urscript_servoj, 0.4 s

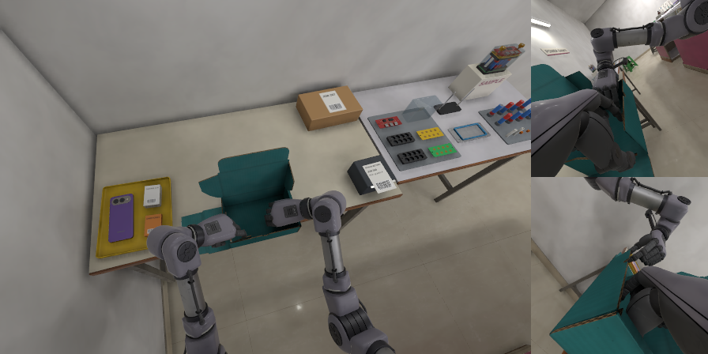R joints 31 -9 92 41 -97 -84, 594 -54 841, 38 23 -89, -10 97 21, 9, tips 15 30 124, 22 64 126, 5 44 74, -11 40 66, -27 38 59. L joints 31 -3 100 50 -106 -52, 548 92 876, 7 -25 -96, -19 95 -26, 34, tips 15 -13 124, 24 -81 126, 5 -44 74, -11 -40 66, -27 -38 60. Torso joints 355. Base. Camera 342 78 1634, 45 -16 -88, -24 -97 5
servoj([0.5334, -0.1652, 1.5993, 0.7229, -1.6862, -1.4600]) # right
rq_move(232) # right
set_thumb([0.015, 0.030, 0.124]) # right
set_index([0.022, 0.064, 0.126]) # right
set_middle([0.005, 0.044, 0.074]) # right
set_ring([-0.011, 0.040, 0.066]) # right
set_little([-0.027, 0.038, 0.059]) # right
servoj([0.5332, -0.0575, 1.7420, 0.8733, -1.8521, -0.9091]) # left
rq_move(164) # left
set_thumb([0.015, -0.013, 0.124]) # left
set_index([0.024, -0.081, 0.126]) # left
set_middle([0.005, -0.044, 0.074]) # left
set_ring([-0.011, -0.040, 0.066]) # left
set_little([-0.027, -0.038, 0.060]) # left
set_torso([0.355])
set_base([0.000, 0.000, 0.0000])

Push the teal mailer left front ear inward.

servoj([0.5111, -0.1555, 1.5947, 0.7312, -1.6816, -1.4574]) # right
rq_move(162) # right
set_thumb([0.025, 0.004, 0.126]) # right
set_index([0.022, 0.064, 0.125]) # right
set_little([-0.027, 0.038, 0.060]) # right
servoj([0.5271, 0.0327, 1.8825, 0.9907, -1.8326, -0.7381]) # left
rq_move(165) # left
set_index([0.024, -0.080, 0.125]) # left
set_little([-0.027, -0.037, 0.059]) # left
set_torso([0.354])
